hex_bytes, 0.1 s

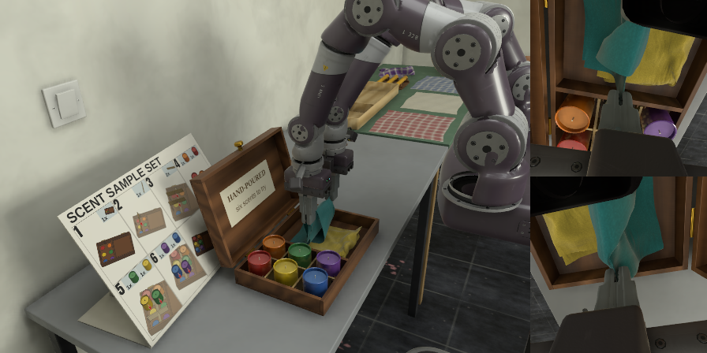R 135 549 975, -1 100 -1, -86 0 51, 3. L 68 546 866, 0 100 1, 86 0 -52, 2. Base. Camera 650, -3 45 89, 100 6 0

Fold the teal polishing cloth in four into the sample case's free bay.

7FE79F863800800800FDF7F8860862800800800FC3800800800
